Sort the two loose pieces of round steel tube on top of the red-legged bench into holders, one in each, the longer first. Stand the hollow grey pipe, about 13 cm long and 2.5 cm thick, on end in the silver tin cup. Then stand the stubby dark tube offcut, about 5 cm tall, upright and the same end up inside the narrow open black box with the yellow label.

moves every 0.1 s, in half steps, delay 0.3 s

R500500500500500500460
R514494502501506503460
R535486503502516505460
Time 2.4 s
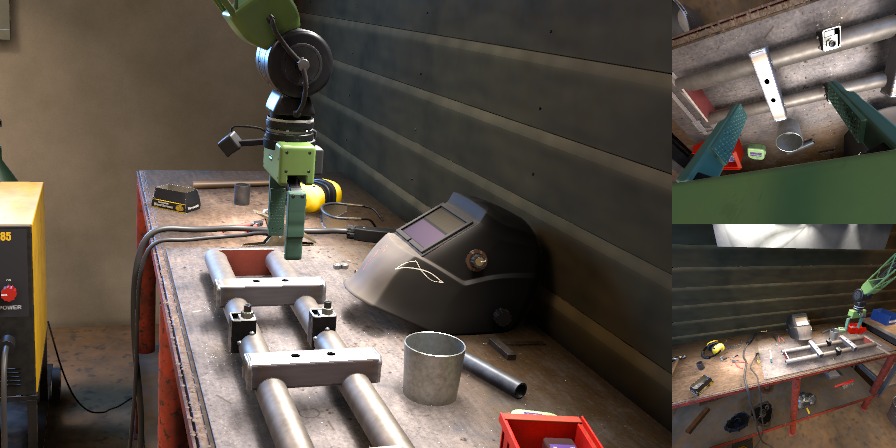C515 R485585530500600500474500597104e407439508

R558484506501524507465
R575484507503530508500
R585486508505534509500
R585488508504536510500
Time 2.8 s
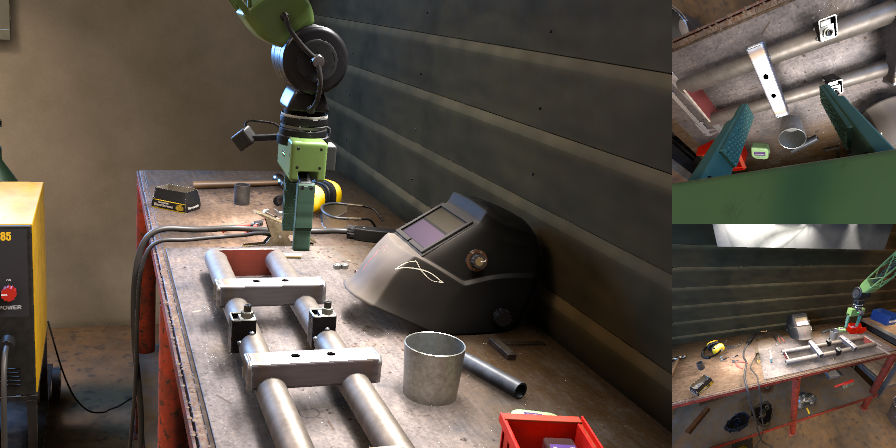C515 R492582531497600501485498599070e411442508

R584492510504536510500
R584496510504536510500
R586500511504536510500
R586506511503536508500
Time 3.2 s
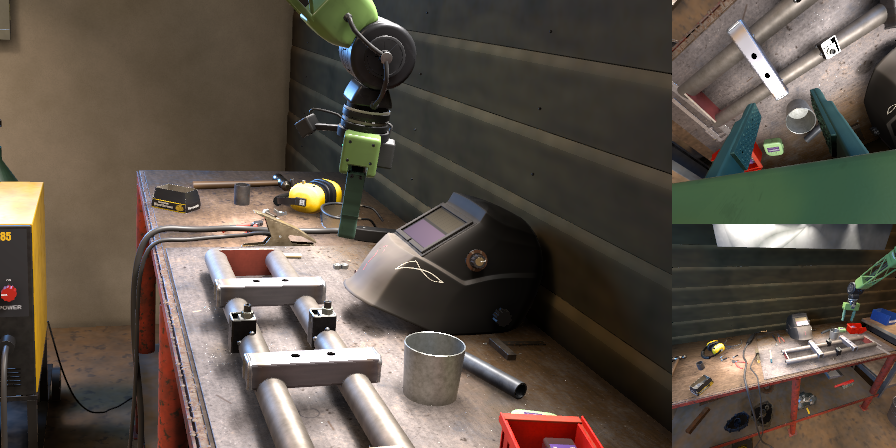C515 R514579533489599507516495599062e424453507

R586518511503536508500
R587530509505536509500
R587548509504534510500
R582562509504534510500
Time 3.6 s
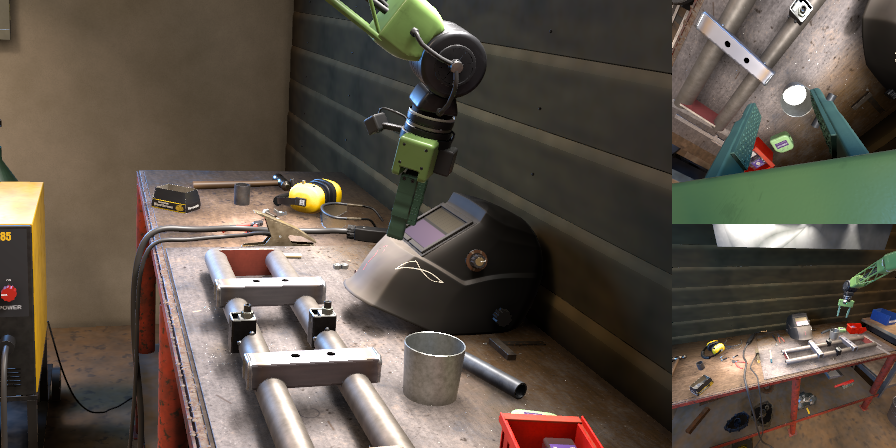C515 R533581536484598513543495590062e438468507

R579572512505532509500
R574578510504530506500
R570584509504530506500
R565588509504528506500
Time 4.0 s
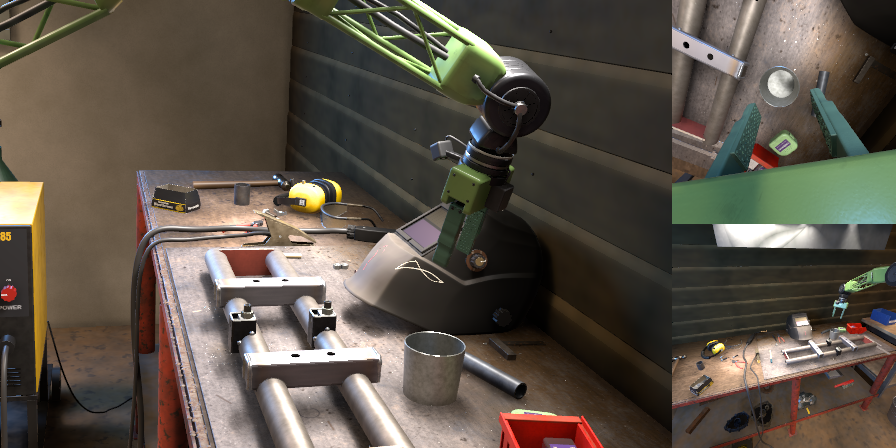C515 R549593538481596520563496578062e454492506

R560592507504524506500
R557592508502522505500
R547580506502518505500
R535564505503514503500
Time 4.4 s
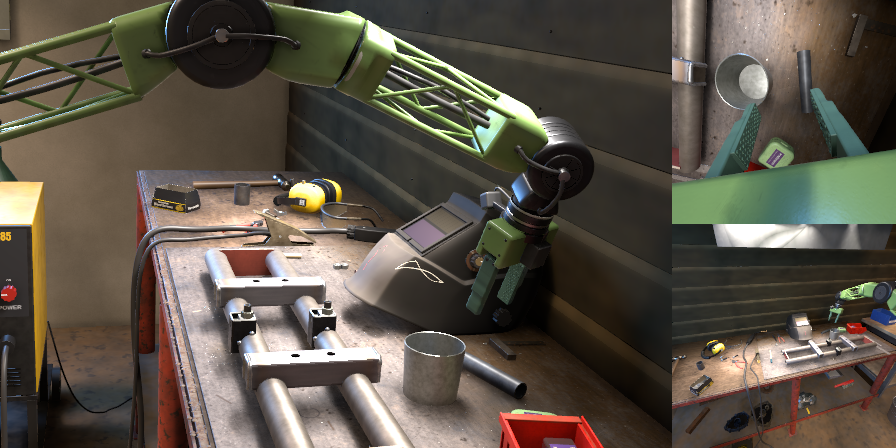C515 R563612539480594526578499563062e466520505

R519536501502508501500
R506514500
hold
hold
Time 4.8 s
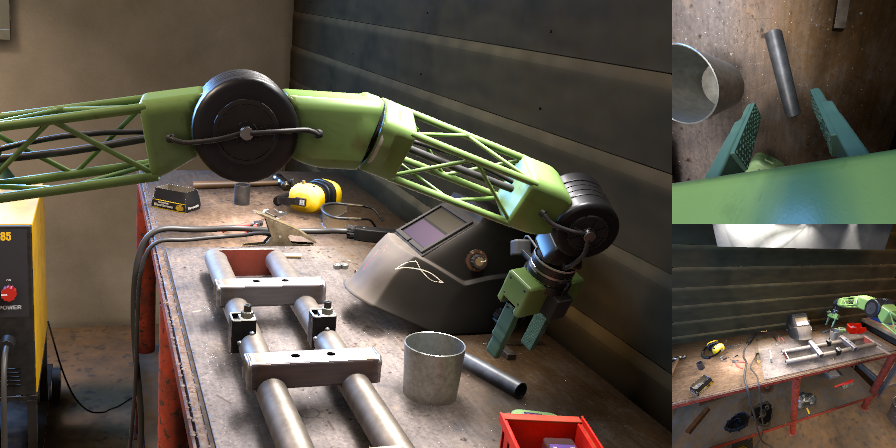C515 R571626540480593530584501554062e472542505

R500502500500500500476
R500520500500498500500
R497538501500496500500
R497556503500496500500
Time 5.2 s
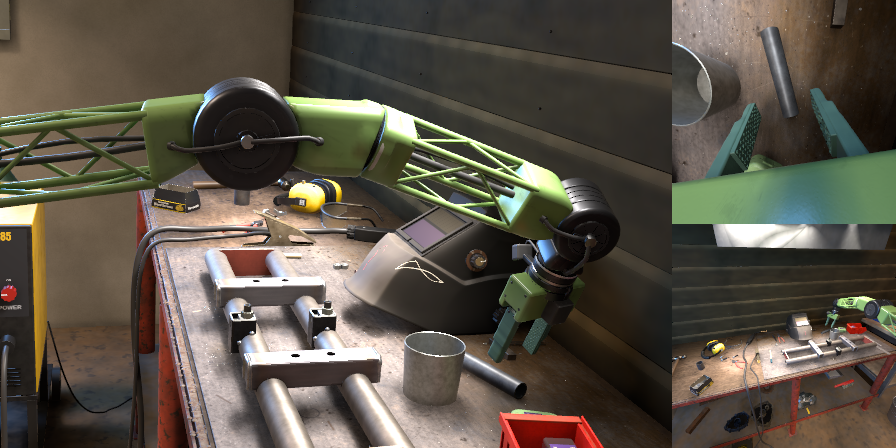C515 R571626540481593530584500554062e472542505

R496560505
R499552504
R499532504
R497514501
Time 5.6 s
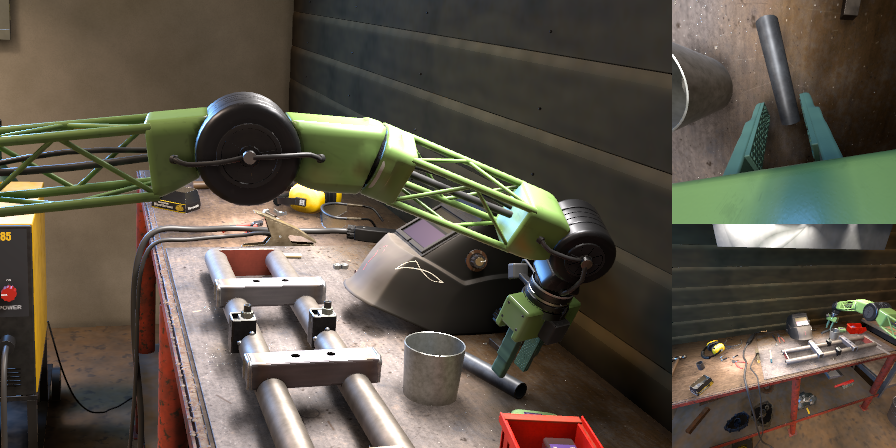C515 R571637541480593529583500556038e473548506

hold
hold
R500500500500500500479
hold
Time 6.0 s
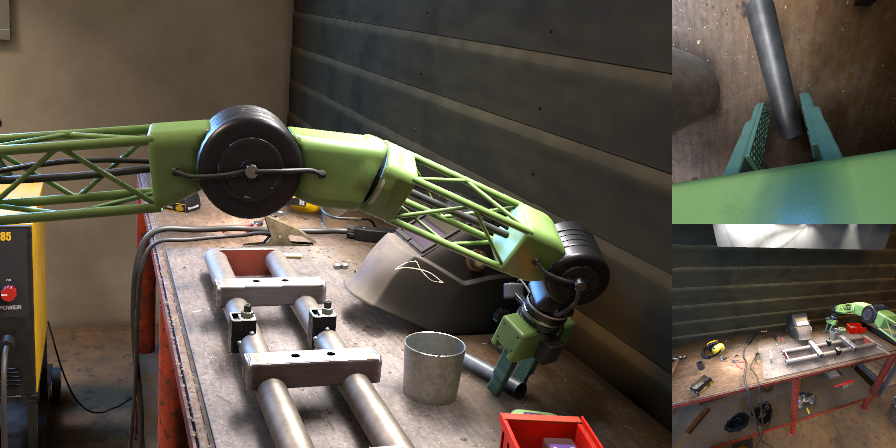C515 R570642541480593529583500556038e473550506

hold
hold
hold
hold
R500496500
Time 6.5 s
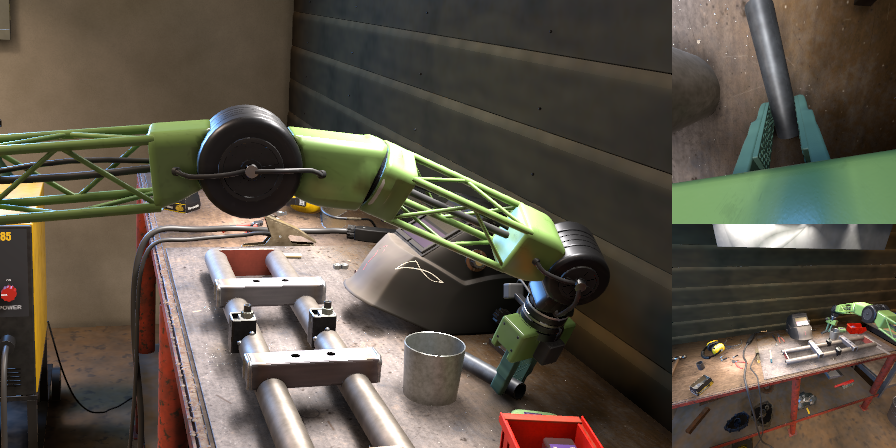C515 R570642541480593529583500556026e473550506

R500474500497500497500
R501448498491500494500
R498428495485500490500
R497426492480498485500
